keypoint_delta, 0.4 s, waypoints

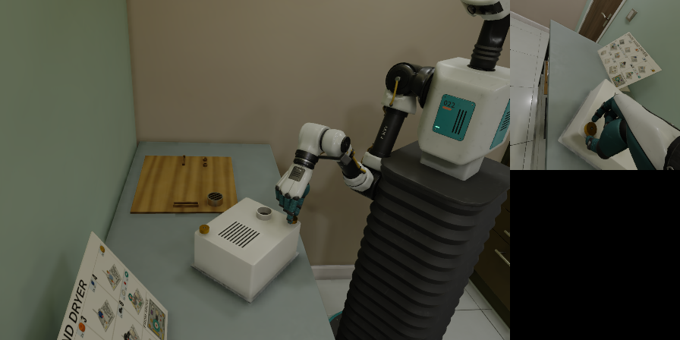R 155 619 885, 0 100 -1, -52 0 -85, 16, tips 13 26 124, 17 69 125, 6 45 64, -10 43 57, -22 41 52. Base. Camera 761, 4 48 88, 100 -8 0

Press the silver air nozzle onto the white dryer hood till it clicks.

R465467535507499500494499498t502496501i499502500m500499510r500498507l500499505 B500500500
